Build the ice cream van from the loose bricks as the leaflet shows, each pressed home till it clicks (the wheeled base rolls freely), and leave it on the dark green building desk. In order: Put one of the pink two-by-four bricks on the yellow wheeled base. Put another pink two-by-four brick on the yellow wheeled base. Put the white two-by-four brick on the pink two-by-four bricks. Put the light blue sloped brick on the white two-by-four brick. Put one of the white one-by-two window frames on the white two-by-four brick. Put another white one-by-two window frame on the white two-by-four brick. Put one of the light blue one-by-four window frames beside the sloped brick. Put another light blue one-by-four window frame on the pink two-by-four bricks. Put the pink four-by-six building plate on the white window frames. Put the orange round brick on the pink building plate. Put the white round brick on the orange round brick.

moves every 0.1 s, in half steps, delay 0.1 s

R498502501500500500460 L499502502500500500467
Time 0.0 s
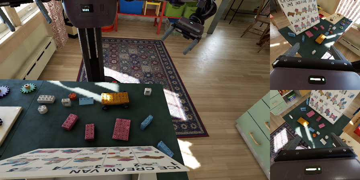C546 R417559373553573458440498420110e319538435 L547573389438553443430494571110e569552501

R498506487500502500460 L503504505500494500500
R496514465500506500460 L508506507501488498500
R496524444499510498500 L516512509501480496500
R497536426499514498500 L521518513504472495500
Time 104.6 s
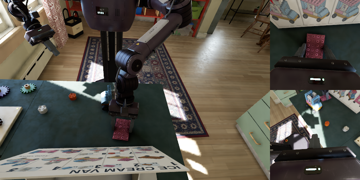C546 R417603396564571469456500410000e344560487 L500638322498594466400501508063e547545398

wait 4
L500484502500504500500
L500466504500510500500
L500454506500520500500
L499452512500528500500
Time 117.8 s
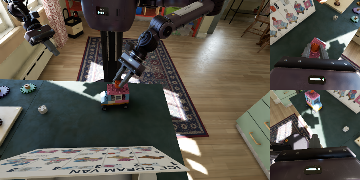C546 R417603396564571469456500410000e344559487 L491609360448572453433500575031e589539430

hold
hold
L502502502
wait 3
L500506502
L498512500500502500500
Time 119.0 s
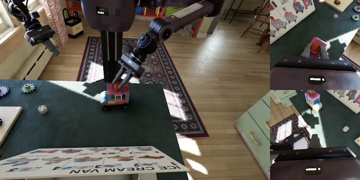C546 R417603396564571469456500410000e344559487 L491611360448572454434500575031e589540429

hold
L500504502
L500506502
L500508502
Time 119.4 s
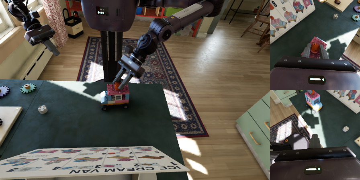C546 R417603396564571469456500410000e344559487 L491611360448572454434500575031e589540429

L502512502502500500500
L502518502
L504522502502500498500
L504528502504500496500
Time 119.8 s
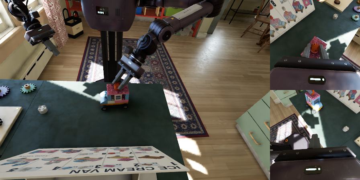C546 R417602396564571469456500410000e344559487 L491612360447571454434500575031e589541429

L504530502
L506536502
L506542502506500496500
L508548503508500493500
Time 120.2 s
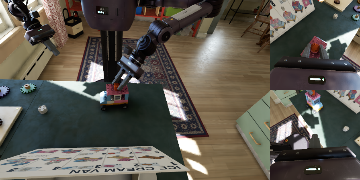C546 R417602397564570469456500410000e344559487 L490613360447571454435500576031e589541428

hold
L510544503
L508528503506498496500
L508514503504498498500
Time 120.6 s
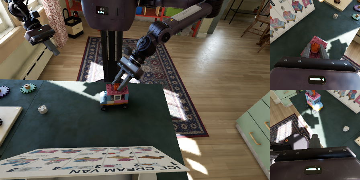C546 R417603397564570469456500410000e344559486 L490613360447571454435501576031e588541428

L506510504
hold
hold
hold
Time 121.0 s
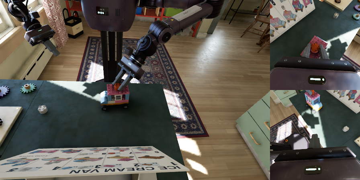C546 R417603396564571469456500410000e344560486 L491613360447572454434500575031e589541429

L502506502502500500500
L502504502500500500510
L500502502500500500508
hold
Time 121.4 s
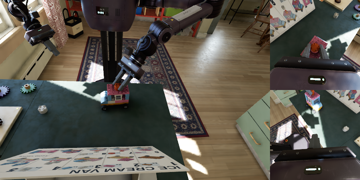C546 R417603396564571469456500410000e344560487 L491613360448572454434501575031e589542429

hold
hold
L502502502
hold
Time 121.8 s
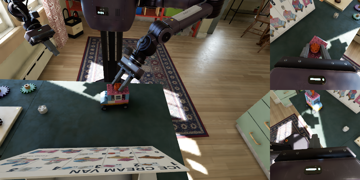C546 R417602396564571469456500410000e344560487 L491613360448572454434500575039e589541429

hold
hold
hold
hold
L504478506e505484510
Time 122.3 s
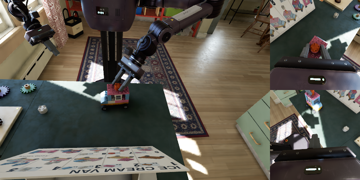C546 R417602396564571469456500410000e344560487 L491613360448572454434500575039e589541429

L503456508e505472514
L472452500498498500500e487470487
L435462490498498500506e459470451
L411480484e437472430
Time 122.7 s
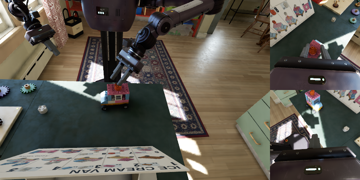C546 R418602396564571469456500410000e344560487 L487604360448571453434501575039e588538429

L401498483500498502500e425482425
L399510483e415490426
L399514483498498502500
L401518483
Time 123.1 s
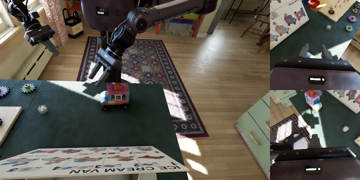C546 R417603396564571469456500410000e344560487 L465604355448571453433500574045e572534412

L403522483498498500500
L402526481498496502500
L402530481
L406534480e402516473
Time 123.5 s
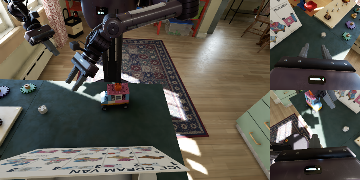C546 R417603396564571469456500410000e344560487 L442609351448570451431500573045e551537400

L410536480498498500500
L416540480
L427544481500498502500
L449540483
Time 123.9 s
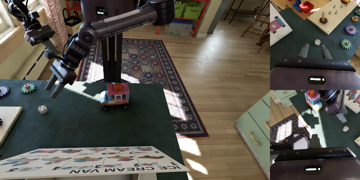C546 R417603396564571469456500410000e344560487 L422617346449570450431500572045e530543395

L469534488498498502500
L483526491
L494518494
L500510498
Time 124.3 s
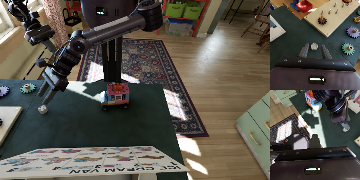C546 R417603396564571469456500410000e344560487 L415624343449569449430500571045e520550396

L500506500
hold
hold
hold
L498516496
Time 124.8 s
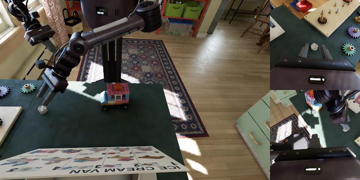C546 R417603396564571469456500410000e344560487 L414625343449569449430500571045e519550396

L493532492
L489540491
L489540489
L491532493
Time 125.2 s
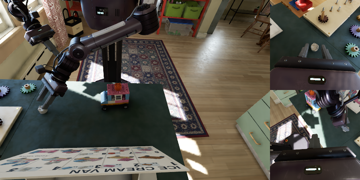C546 R417603396564571469456500410000e344560487 L413631341449569449430500571045e516554396

L494522496500500500460
L498514498500500500460
L502508500500500500460
hold
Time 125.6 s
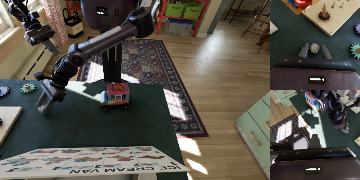C546 R417603396564571469456500410000e344560487 L411636339449570450430500571045e512558397

L502500500498500500468
hold
L500500502500500500500
hold
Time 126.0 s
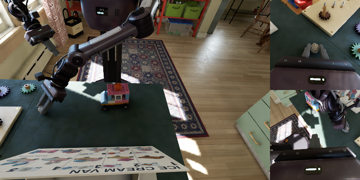C546 R417603396564571469456500410000e344560487 L411636339449569449430500571031e512558397

hold
L506478504
L516454505
L543444511500502500500
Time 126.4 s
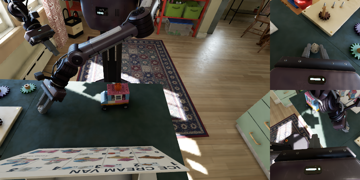C546 R417603396564571469456500410000e344560487 L411634339449569449430500571031e513557397

L569444519
L586448522500502500500
L594452524500502500500e595448506
L596458525e593448514
